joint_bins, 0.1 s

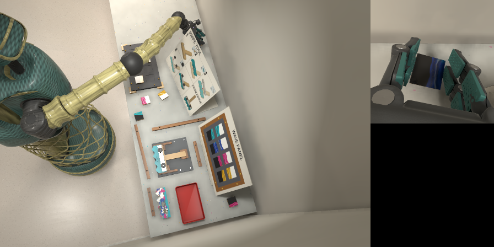R joints 101 -18 49 42 -93 -60 -93, 1022 252 59, 64 -20 -74, -31 -95 0, 49. Torso joints 598. Base. Camera 552 -790 1601, 14 30 -94, 97 -24 7

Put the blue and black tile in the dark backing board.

135 130 130 140 127 125 135 91 128 128 128 128
